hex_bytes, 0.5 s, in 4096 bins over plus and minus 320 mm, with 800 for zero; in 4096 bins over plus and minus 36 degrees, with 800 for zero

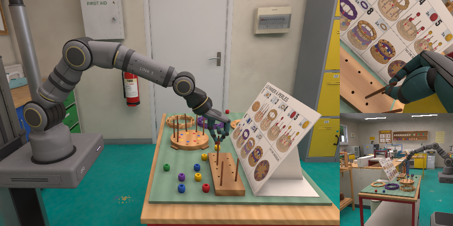R 146 331 670, 1 100 0, 100 -1 -6, 0, tips 13 32 104, 14 48 104, 5 37 57. Base. Camera 495, -1 33 94, 100 3 0

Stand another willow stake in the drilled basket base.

ABB7CD8187EA836805FFF800800800800800800800800800800800800
